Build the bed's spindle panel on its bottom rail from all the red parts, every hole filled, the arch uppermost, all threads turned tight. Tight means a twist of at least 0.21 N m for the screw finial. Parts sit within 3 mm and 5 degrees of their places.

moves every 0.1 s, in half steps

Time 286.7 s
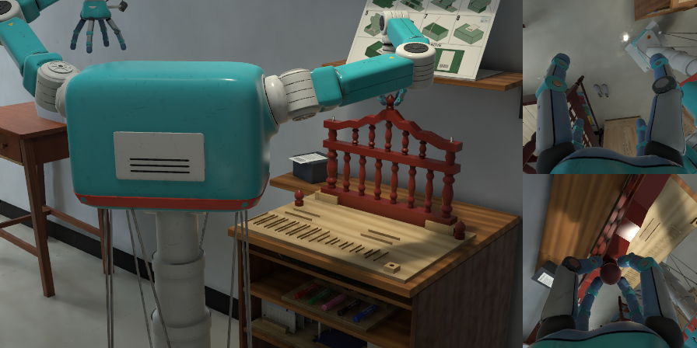C517 R589595738500600500416500445033t500477623i523500623m500524623r477500623e589560668 L384557754500600500599500487126t500573623i573500623m500427623r427500623e335537710

Ri505500500m500504500r495500500
hold
hold
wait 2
R499478497
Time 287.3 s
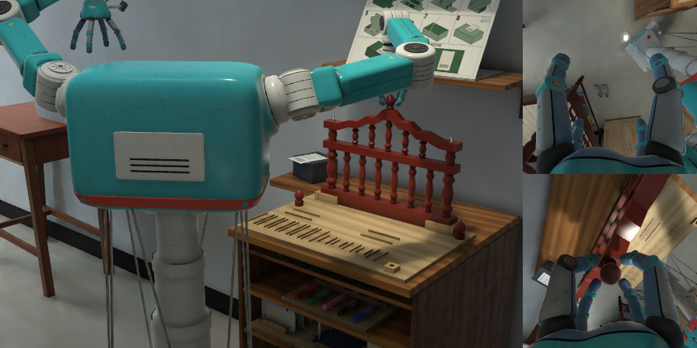C517 R589595738500600500416500445043t500472623i528500623m500528623r472500623e589560668 L384557754500600500599500487126t500573623i573500623m500427623r427500623e335537710

R499456497
R498430499502502501500e491468507
R501414498504504502500e487448505
R507402488504506500500e487446499
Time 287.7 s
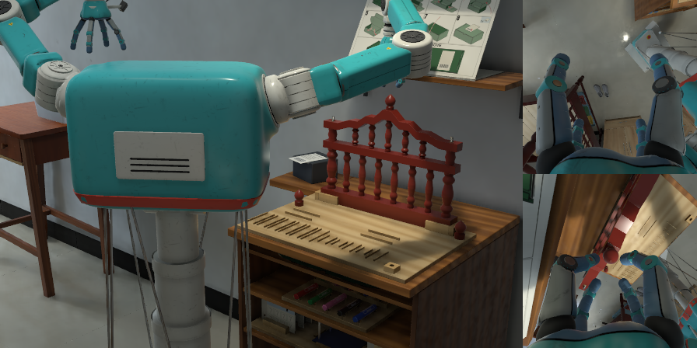C517 R588582739499600502416500446043t500472623i528500623m500528623r472500623e587554669 L384557754500600500599500487126t500573623i573500623m500427623r427500623e335537710

R516404476506508500500e493464495
R536428454506510502500e506478470
R558458433506510502500
R567480422506510502500
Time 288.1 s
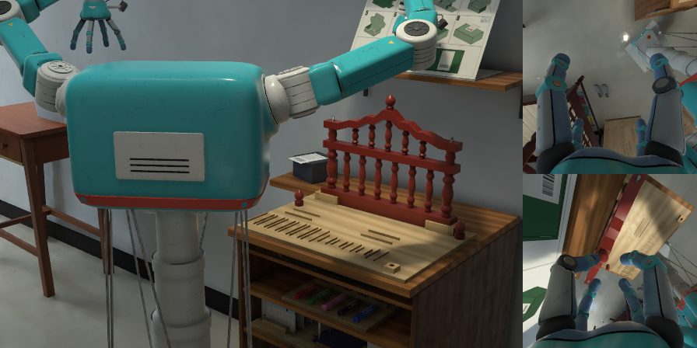C517 R596567730498600506412501452043t500472623i528500623m500528623r472500623e588548663 L384558754500600500599500487126t500573623i573500623m500427623r427500623e335537710

R568492420506510502500
R566496419506508502500
R568498420504508502500
R568498420504508502500
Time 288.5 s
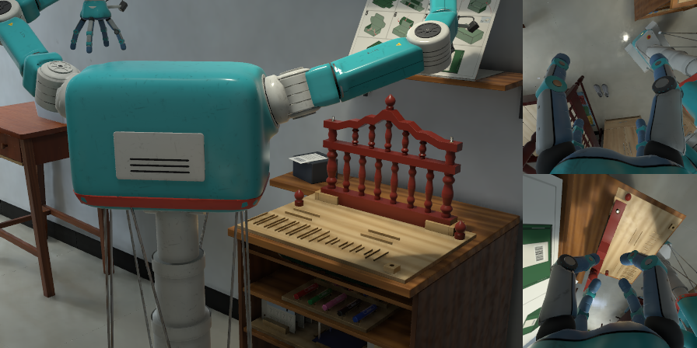C517 R613566711497599510409501459043t500472623i528500623m500528623r472500623e591547647 L384557754500600500599500487126t500573623i573500623m500427623r427500623e335537710

R569498418506508502500
R568502420506508502500
R565514423505510504500
R555542436505510504500
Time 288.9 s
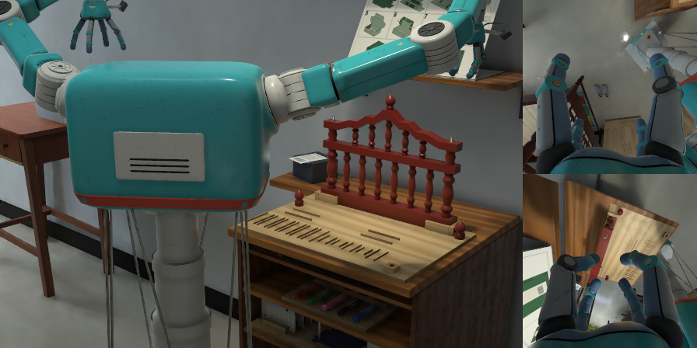C517 R627569694495599515406500465043t500472623i528500623m500528623r472500623e591545634 L384557753500600500599500487126t500573623i573500623m500427623r427500623e335537710

R542568450506510502500
R523586471506510502500
R508596486505510504500
R502602496505508504500
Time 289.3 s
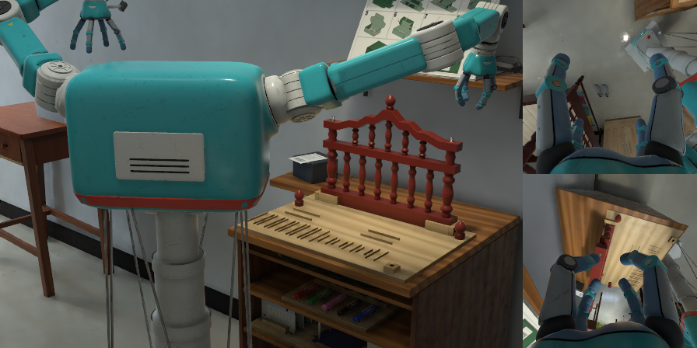C517 R631589689494598518404499472043t500472623i528500623m500528623r472500623e589544623 L384557753500600500599500487126t500573623i573500623m500427623r427500623e335537710

R501602498506508502500
R501600498506508502500
R499600497505508504500
R498602499505508504500
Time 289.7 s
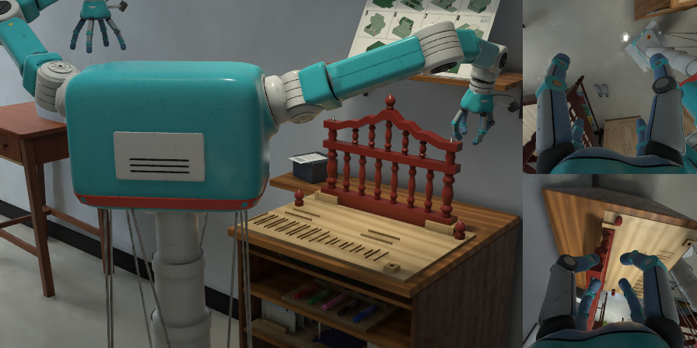C517 R631612689492597522403497478043t500472623i528500623m500528623r472500623e590544622 L384557753500600500599500487126t500573623i573500623m500427623r427500623e335537710

R500602500506508502500
R501600498506508502500
R499600497503508503500
R499602497503508503500
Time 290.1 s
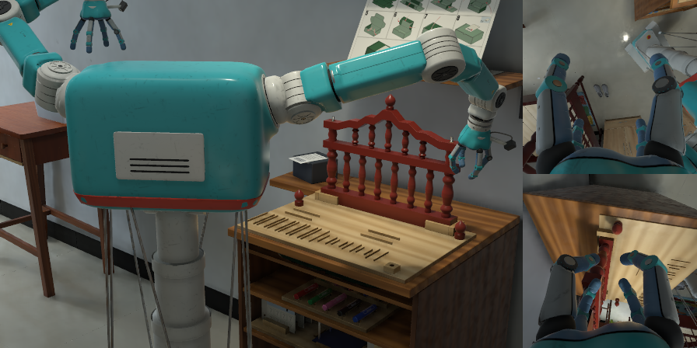C517 R631631690491596525402495483043t500472623i528500623m500528623r472500623e592549627 L384557753500600500599500487126t500573623i573500623m500427623r427500623e335537710

R500600500506508502500
R500596500506508502500
R501590498504508502500
R499580497504508502500
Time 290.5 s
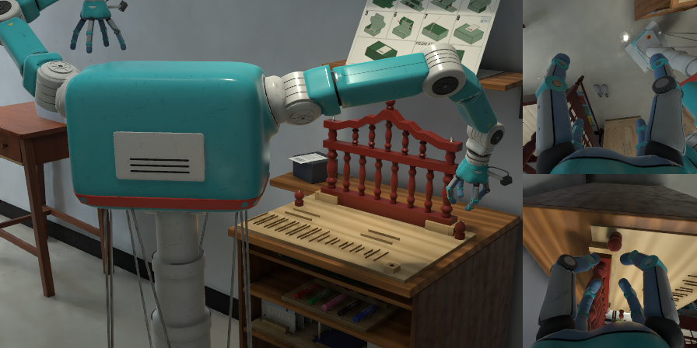C517 R631655690490595529401493489043t500472623i528500623m500528623r472500623e595558634 L384557753500600500599500487126t500573623i573500623m500427623r427500623e335537710

R499564497504506502500
R501534498
hold
R498498499500500500500
hold
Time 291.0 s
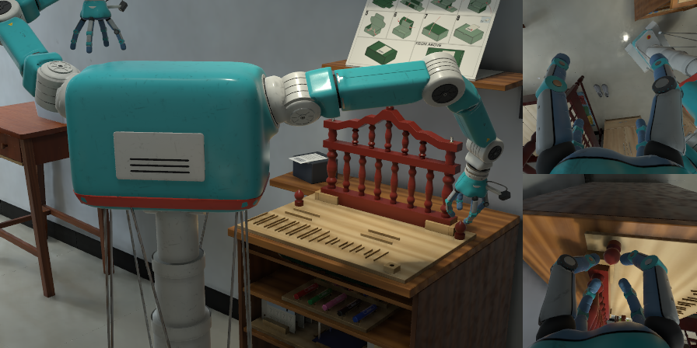C517 R631662690490595531401493491043t500472623i528500623m500528623r472500623e596563636 L384557753500600500599500487126t500573623i573500623m500427623r427500623e335537710

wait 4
R500498500
hold
hold
hold
R500512500
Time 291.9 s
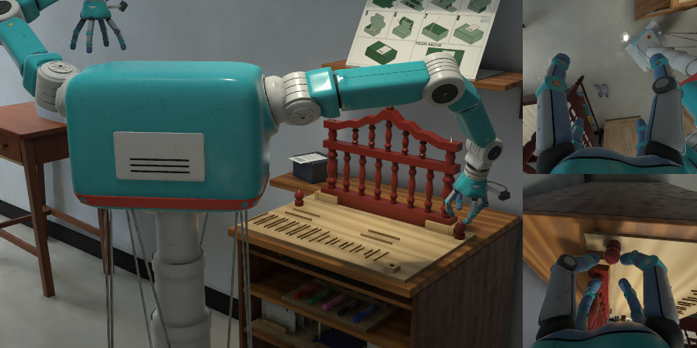C517 R631662690490595531401493491043t500472623i528500623m500528623r472500623e596564636 L384557753500600500599500487126t500573623i573500623m500427623r427500623e335537710

R501526503
R500532504499500502500
R500530504e503534508
R498526504e501528503
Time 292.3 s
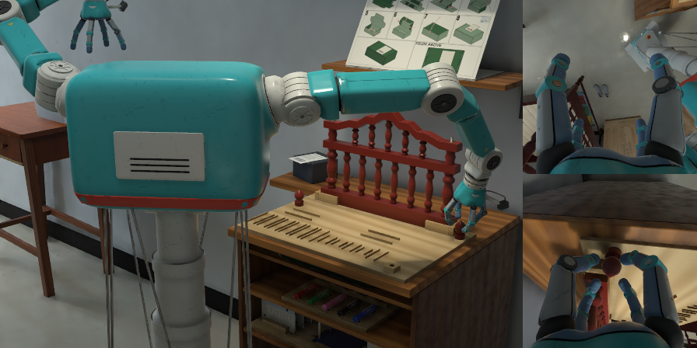C517 R631670691489595530401492491043t500472623i528500623m500528623r472500623e596569639 L384557754500600500599500487126t500573623i573500623m500427623r427500623e335537710

R498520499e502522501
R497510501
R500502500
hold
hold
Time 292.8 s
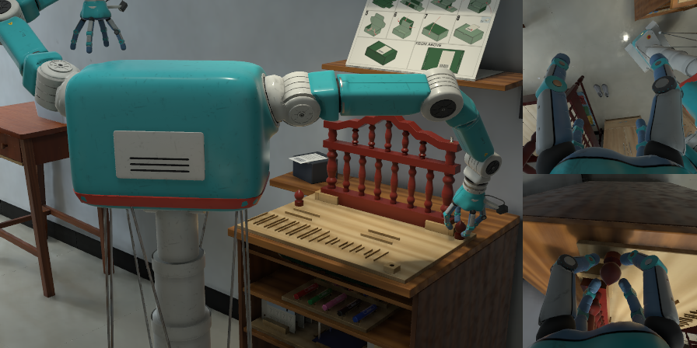C517 R631672691489595530401492491043t500472623i528500623m500528623r472500623e596572639 L384557753500600500599500487126t500573623i573500623m500427623r427500623e335536710

Rt500505500i496500500m500496500r503500501
Ri495500500m500495500r504500501
Rt500506500i495500500m500495500r504500500
Rt500506500i495500500m500495500r506500500
Rt500506500i495500500m500495500r506500500
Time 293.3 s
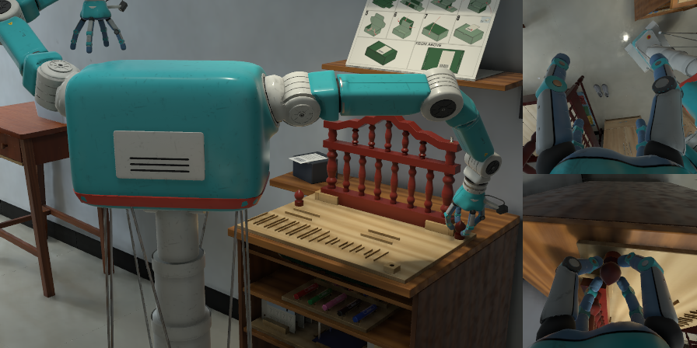C517 R631672691489595530401492491031t500478623i523500623m500523623r476500623e596572639 L384557753500600500599500487126t500573623i573500623m500427623r427500623e335536710

Rt500506500i495500500m500495500
Rt500501500i495500500m500499500r506500500
Ri499500499r506500499
Rt500505498i495500498m500494498r505500498
Rt500511495i488500494m500486494r511500494
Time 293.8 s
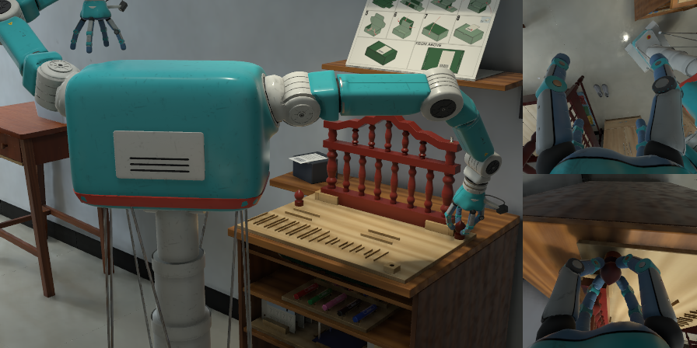C517 R631672691489595531401492491028t500481624i521500624m500522624r481500624e596572639 L384557753500600500599500487126t500573623i573500623m500427623r427500623e335536710

Rt500513494i484500492m500483492r514500492
Ri484500493r514500493
R498496499t500511495
R499484497r513500494
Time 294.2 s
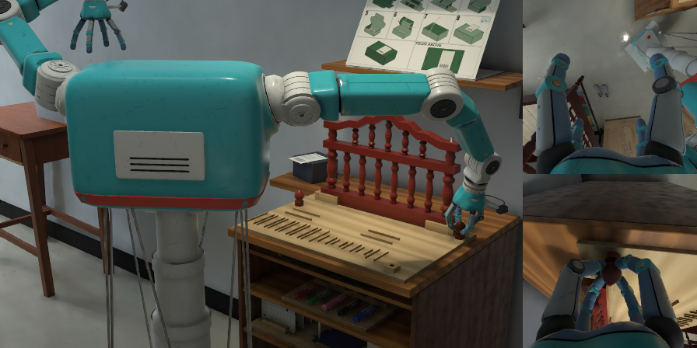C517 R630672691489595530401492491025t500483623i519500623m500521623r482500623e596572639 L384557753500600500599500487126t500573623i573500623m500427623r427500623e335536710

R502470496
R503456493e499476476
R503450488
R504456486
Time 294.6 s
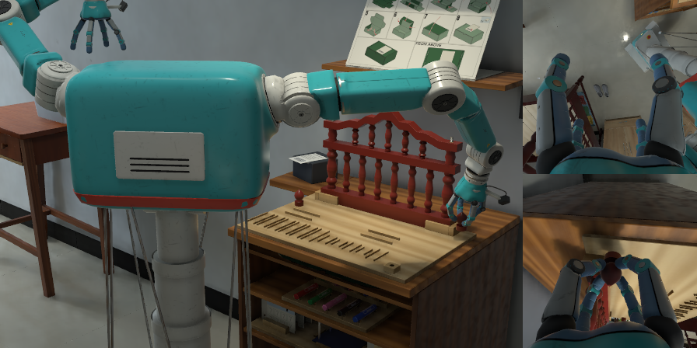C517 R631664690490595530401492491025t500483623i519500623m500521623r482500623e596567635 L384557753500600500599500487126t500573623i573500623m500427623r427500623e335537710

R503466493
R502482496
hold
hold
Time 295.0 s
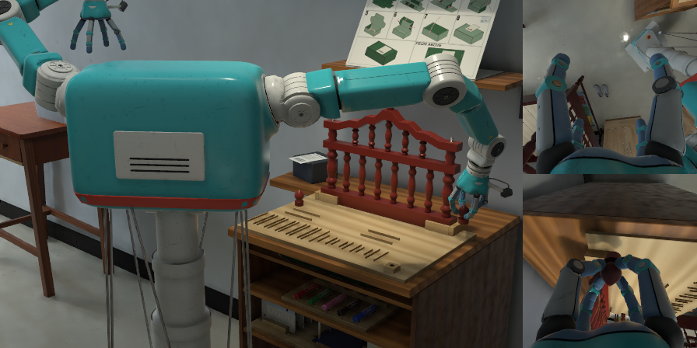C517 R631660689490595530401492491025t500483623i519500623m500521623r482500623e596564633 L384557754500600500599500487126t500573623i573500623m500427623r427500623e335537710

R501478492500496500500
R504456486500492500500
R507432479497490501500
R509416473497488501500
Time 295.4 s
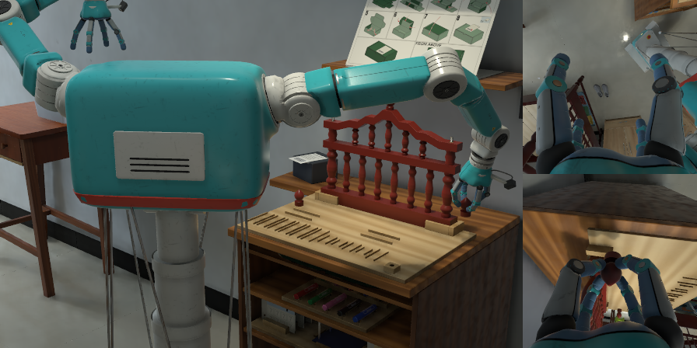C517 R632652686488595529401491486025t500483623i519500623m500521623r482500623e595558631 L384557753500600500599500487126t500573623i573500623m500427623r427500623e335537710

R510402476499484502500
R506398481499482502500m501484493
R501396498498482504500m501484493
R492398518498482504500m501484493
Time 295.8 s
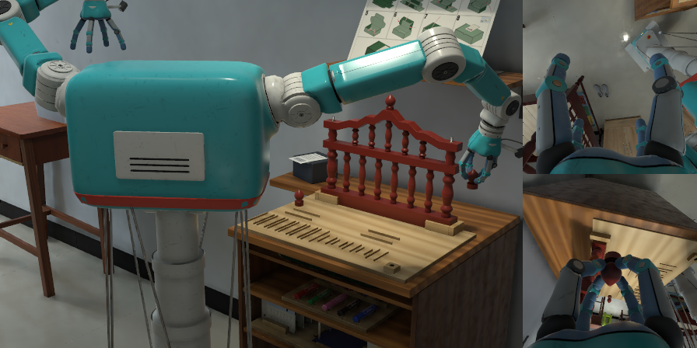C517 R633630683483595526404490474025t500483623i519500623m500521623r482500623e592548627 L384557753500600500599500487126t500573623i573500623m500427623r427500623e335537710

R486408540498482504500i485501493m501484493
R482414553499484502500i485501493m501484493
R478420562499484502500i485501493m501484493
R477422566499484502500i485501493m502484493r513501495
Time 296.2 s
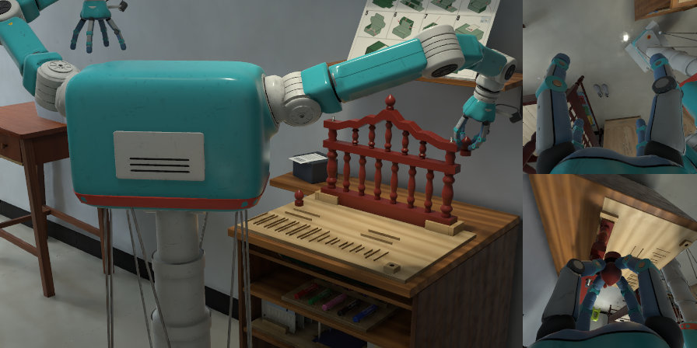C517 R630614691479595524407489464025t500483623i519500623m500521623r482500623e592548629 L384557753500600500599500487126t500573623i573500623m500427623r427500623e335537710

R478428562498486504500i485501493m502484493r513501495
R480438554499488502500i485501493m502484493r513501495
R485466537501490503500i485501493m502484493r513501494
R492492520i485501493m502484493r513501494
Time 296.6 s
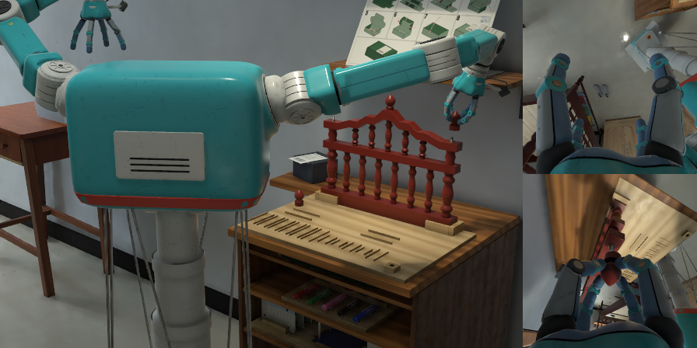C517 R625600705475595520412487454025t500483623i519500623m500521623r482500623e594553637 L384557754500600500599500487126t500573623i573500623m500427623r427500623e335537710

R496502509500498500500i485501493m502483493r513501494
Ri485501493m502483493r513501494
Rt500510496i485501493m502483493r513501494
Ri485501493m502483493r513501494
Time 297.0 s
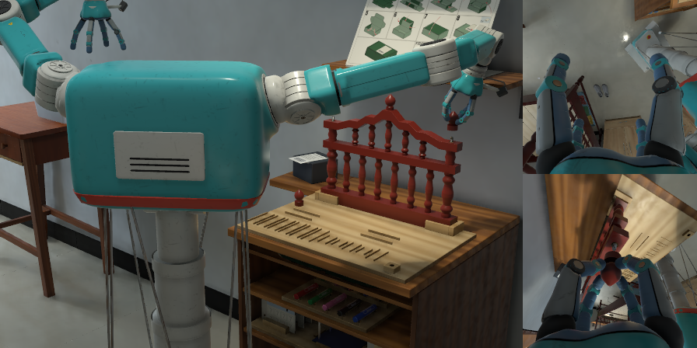C517 R625600706475595520413487453025t500483623i519500623m500521624r482500623e594554638 L384557754500600500599500487126t500573623i573500623m500427623r427500623e335537710

Ri485501493m502483493r513501494
Ri485501493m502483492r513501494
R502498496i485501493m502483492r513501494
Ri485501493m502483492r513501494
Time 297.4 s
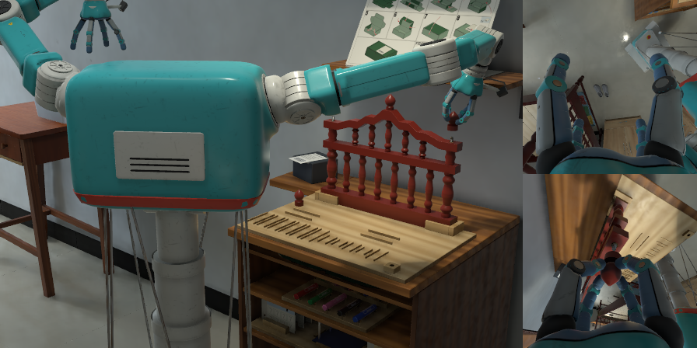C517 R625600706475595520413487453025t500483623i519500623m500521624r482500623e594554638 L384557754500600500599500487126t500573623i573500623m500427623r427500623e335537710

Ri485501493m502483492r513501494
Ri485501493m502483492r513501494
Ri485501493m502483492r513501494
Ri484501493m502483492r513501494
R501500498i484501493m502483492r513501494
